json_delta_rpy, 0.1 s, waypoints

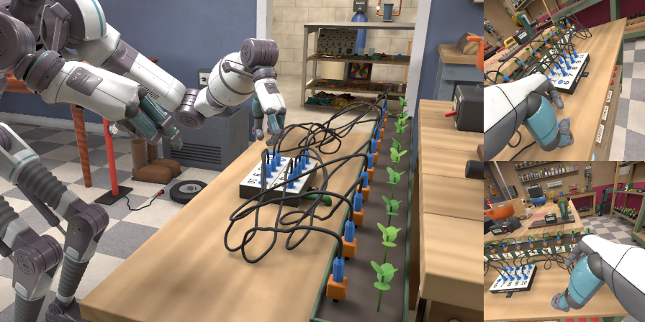R 702 -296 196, 17 62 -76, 97 -25 1, 50, tips 21 9 154, 21 106 155, 9 55 93. L 744 166 38, -6 -6 -100, -74 67 0, 16, tips 24 -33 134, 25 -83 136, 9 -54 93. Base. Camera 1084 -857 409, -35 86 -37, 93 37 0

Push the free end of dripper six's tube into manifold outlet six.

{"right": {"position": {"x": -0.1, "y": -0.1, "z": -0.5}, "rotation": {"roll": -0.2, "pitch": -0.1, "yaw": 0.2}, "grip": 0.43, "thumb": {"thumb_x": 0.5, "thumb_y": -0.4, "thumb_z": -0.5}, "middle": {"middle_x": 0.0, "middle_y": 0.1, "middle_z": -0.6}}, "left": {"position": {"x": 2.7, "y": 2.6, "z": 3.8}, "thumb": {"thumb_x": 0.0, "thumb_y": -0.3, "thumb_z": 0.0}, "index": {"index_x": -0.3, "index_y": 0.0, "index_z": -0.1}, "middle": {"middle_x": 0.0, "middle_y": 0.0, "middle_z": 0.2}}, "base": {"forward": 0.4, "left": -0.2, "turn_left": 0.0}}
